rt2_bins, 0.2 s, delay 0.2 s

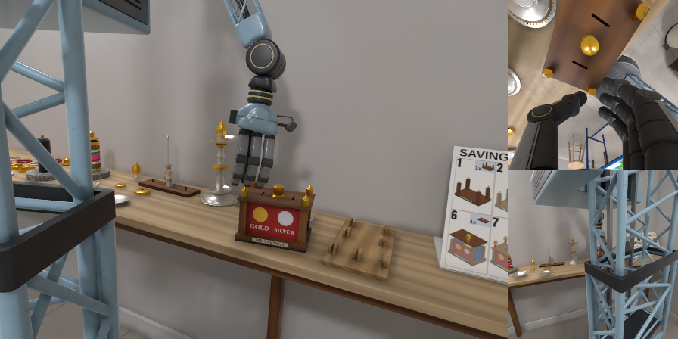R 416 -256 167, -12 10 -99, -96 -26 9, 22, tips 0 -24 176, 30 21 178, 0 22 178, -30 22 178. Base. Camera -333 -328 363, 97 7 -23, 9 -99 6

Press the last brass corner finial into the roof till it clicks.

0 128 128 128 128 128 128 242 128 131 128 128 125 128 128 126 128 128 125 128 128 128 128
